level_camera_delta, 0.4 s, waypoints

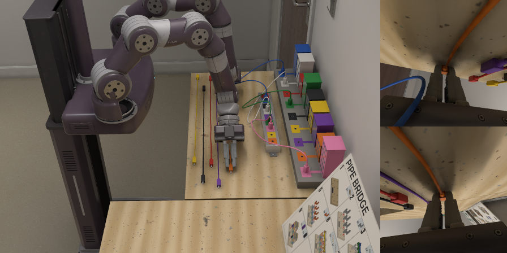R 79 1028 1144, 0 67 -74, 100 -3 -3, 11. L 103 1029 1642, 5 66 75, -100 3 4, 11. Base. Camera 1049, -3 61 79, 100 5 0

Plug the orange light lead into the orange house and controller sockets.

R513472502533507464489 L501467452466492465489 B500500500
